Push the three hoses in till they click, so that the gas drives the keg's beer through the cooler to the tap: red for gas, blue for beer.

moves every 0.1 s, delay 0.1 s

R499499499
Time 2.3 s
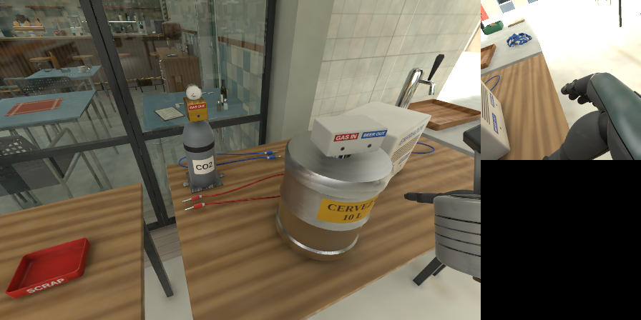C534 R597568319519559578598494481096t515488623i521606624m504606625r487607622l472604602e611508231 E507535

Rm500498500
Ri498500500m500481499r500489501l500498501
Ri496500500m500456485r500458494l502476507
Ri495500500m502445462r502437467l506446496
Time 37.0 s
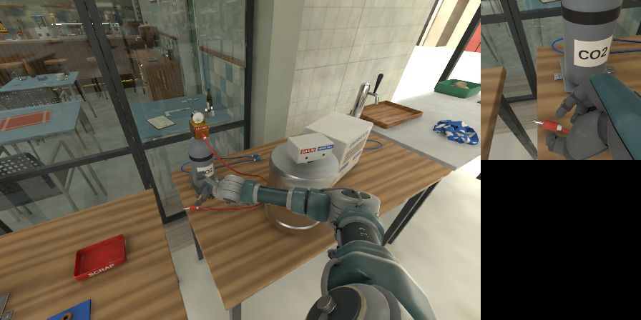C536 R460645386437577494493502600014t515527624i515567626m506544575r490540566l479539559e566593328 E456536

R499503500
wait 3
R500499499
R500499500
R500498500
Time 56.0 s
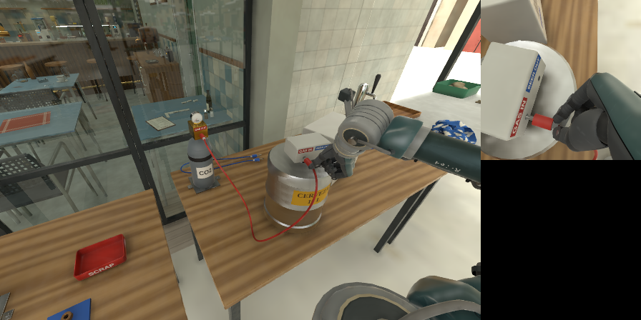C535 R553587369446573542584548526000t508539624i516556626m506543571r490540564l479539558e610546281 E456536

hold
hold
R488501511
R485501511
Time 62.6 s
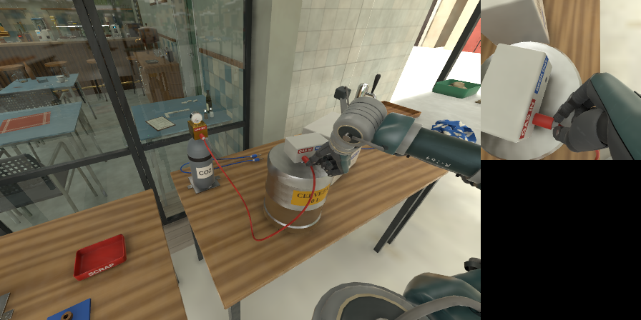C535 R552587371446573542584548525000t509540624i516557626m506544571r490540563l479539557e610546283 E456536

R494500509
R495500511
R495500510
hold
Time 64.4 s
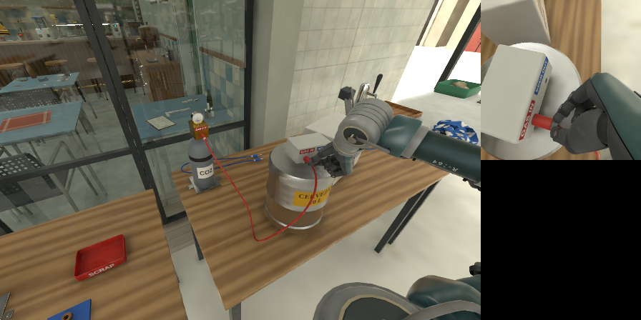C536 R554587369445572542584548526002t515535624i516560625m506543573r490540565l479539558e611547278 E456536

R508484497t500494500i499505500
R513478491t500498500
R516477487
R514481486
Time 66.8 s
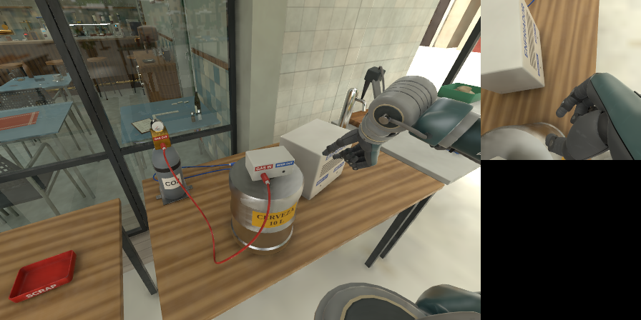C536 R562576364445572542584548526014t515526624i515567625m506544574r490540566l479539560e610546268 E456536

B487457505
B488461505
B489466504
B491471503
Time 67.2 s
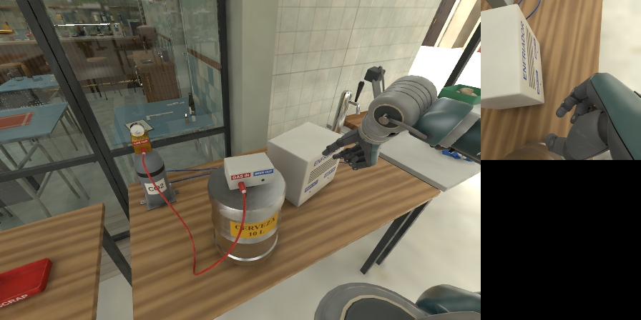C536 R562576364445572542584548526014t515526624i515567625m506544574r490540566l479539560e612546269 E456536

B492476503
B494482502
B496489501
hold
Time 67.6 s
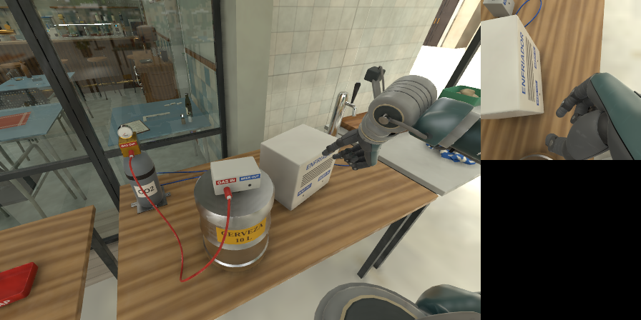C536 R562576364445572542584548526014t515526624i515567625m506544574r490540566l479539560e611546268 E456536

B500497502
B501494506
B501488510
B502483513
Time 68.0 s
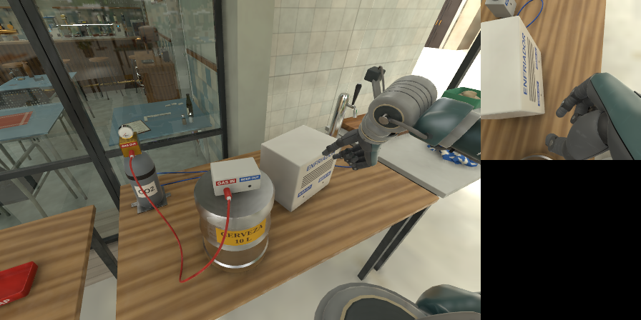C535 R562576364445572542584548527014t515526624i515567625m506544574r490540566l479539560e613546270 E456536

B502478517
B502474521
B502470524
B503466527
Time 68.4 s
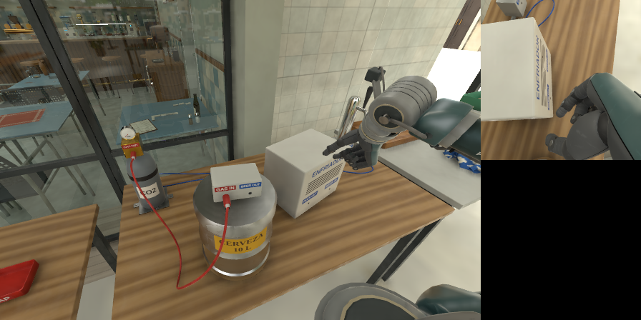C536 R562576364445572542584548526014t515526624i515567625m506544574r490540566l479539560e613546269 E456536

B504463530
B504460533
B504457535
B505455537
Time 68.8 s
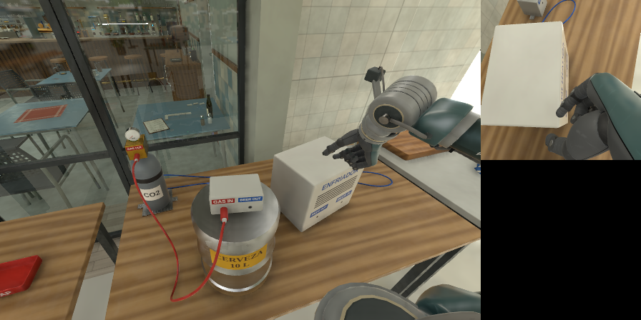C536 R562576364445572542584548526014t515526624i515567625m506544574r490540566l479539560e613546269 E456536

B505453538
B505452539
B505451540
B505450541
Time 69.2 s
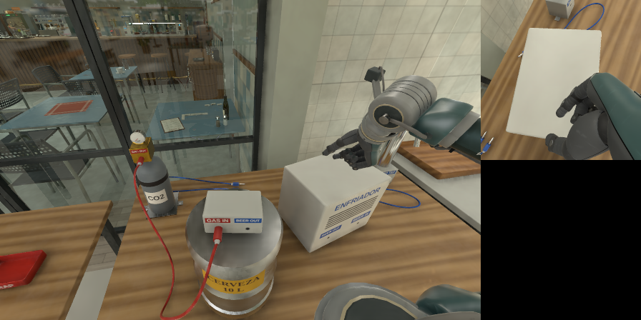C536 R562576364445572542584548526014t515526624i515567625m506544574r490540566l479539560e612546269 E456536

B505450541
B505450540
B506451539
B505453538
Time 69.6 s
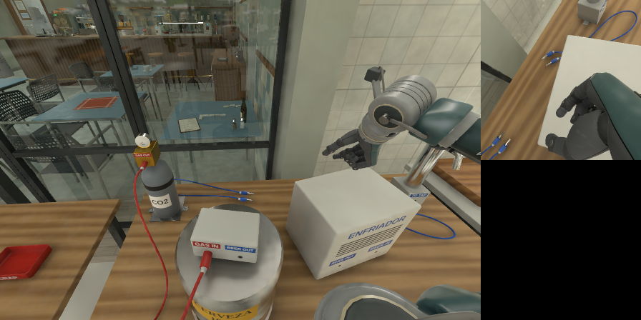C536 R562576364445572542584548526014t515526624i515567625m506544574r490540566l479539560e612546269 E456536

B505455537
B504457535
B504460533
B504463530
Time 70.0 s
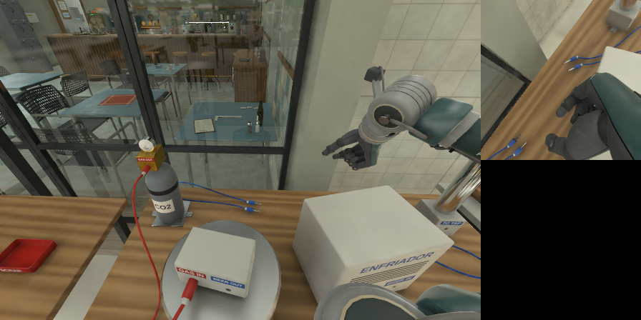C536 R562576364445572542584548526014t515526624i515567625m506544574r490540566l479539560e612546269 E456536

B503467527
B503470524
B502474521
B502479517
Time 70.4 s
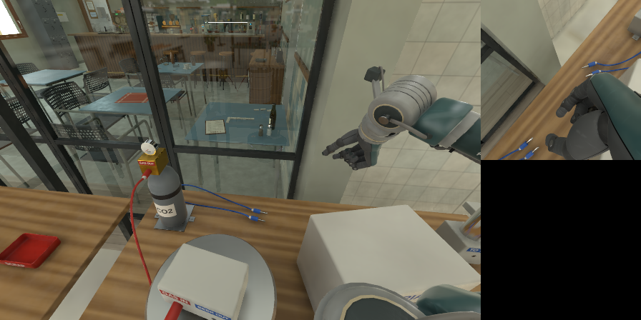C536 R562576364445572542584548526014t515526624i515567625m506544574r490540566l479539560e612546267 E456536

B501484514
B501488510
B500493506
hold
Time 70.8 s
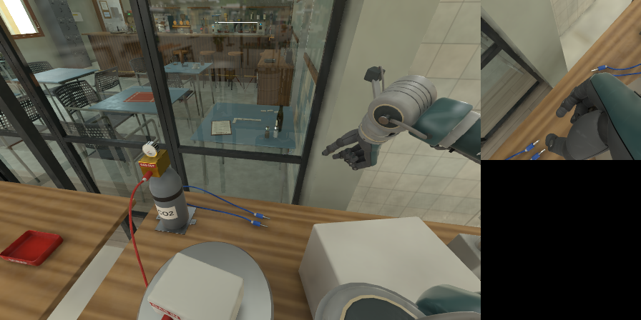C536 R562576364445572542584548526014t515526624i515567625m506544574r490540566l479539560e612546268 E456536

hold
R504510500502503503500
R510524503503506506500
R514537505504510509500
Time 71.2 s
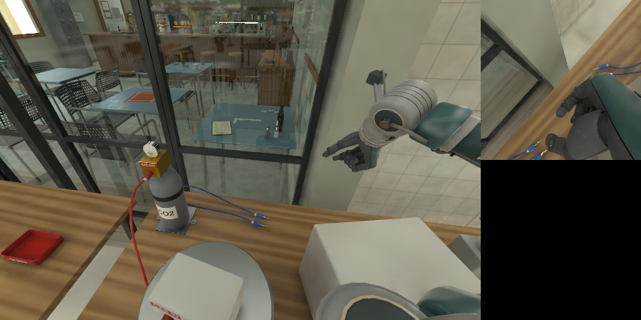C536 R564579364445570545583550525014t515526624i515567625m506544574r490540566l479539560e613546268 E456536

R513544507504513510500e503517489
R509548508504515510500e502517496
R504549509504516509500e501517504
R499548509503518508500e500515513
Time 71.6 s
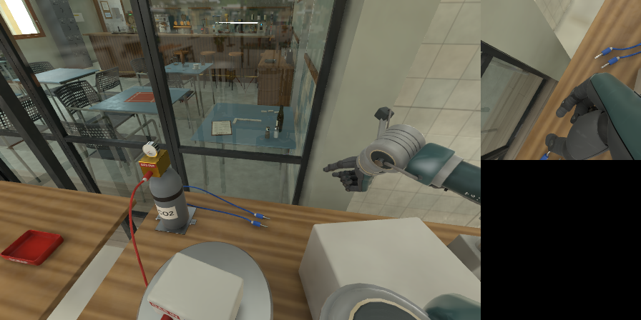C536 R568597368445559559579561513014t515526624i515567625m506544574r490540566l479539560e614552264 E456536

R494546510502519506500e499516523
R488543511501520504500
R484540511500520503500
R479536510499520502500
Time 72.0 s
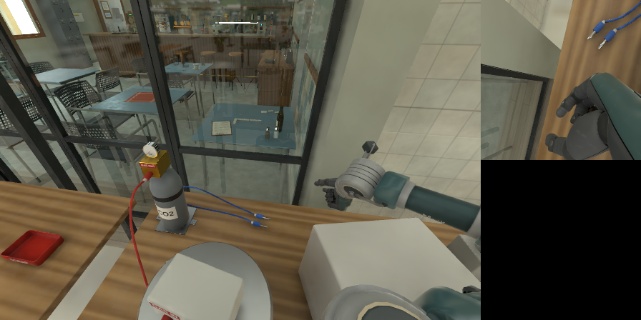C536 R566618374461553575574567491014t515526624i515567625m506544574r490540566l479539560e612560276 E456536

R476532510498520501500
R474528509497521499500
R472525508496521498500e474504560
R470521507495520498500e468502559
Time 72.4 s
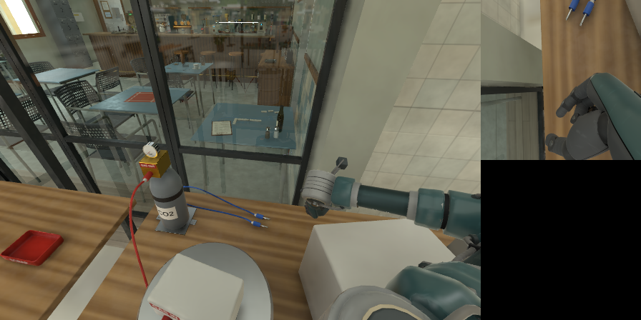C536 R556631378485556581568566468014t515526624i515567625m506544574r490540566l479539560e604562299 E456536

R470518507495519498500e463500556
R470515506494519498500
R470513504493519498500
R470511503492519498500
